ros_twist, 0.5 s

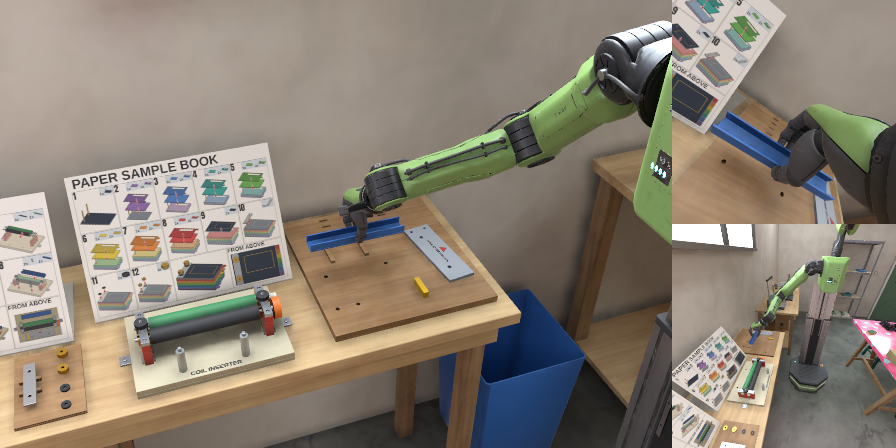R 354 -568 123, -2 -12 -99, 1 -99 12, 27, tips 15 25 124, 24 66 125, 6 67 125, -10 42 56. Base. Camera 775 633 1052, -24 -78 -58, -95 31 -1

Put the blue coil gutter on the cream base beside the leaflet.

twist: {linear: {x: 0.005, y: 0.042, z: 0.010}, angular: {x: 0.03, y: 0.00, z: 0.00}}
gripper: {position: 0.012}
thumb: {thumb_x: 0.000, thumb_y: 0.000, thumb_z: 0.000}
index: {index_x: 0.000, index_y: 0.000, index_z: 0.000}
middle: {middle_x: 0.000, middle_y: 0.000, middle_z: 0.000}
ring: {ring_x: 0.000, ring_y: 0.000, ring_z: 0.000}
cmd_vel: {linear: {x: 0.000, y: 0.000}, angular: {z: 0.000}}
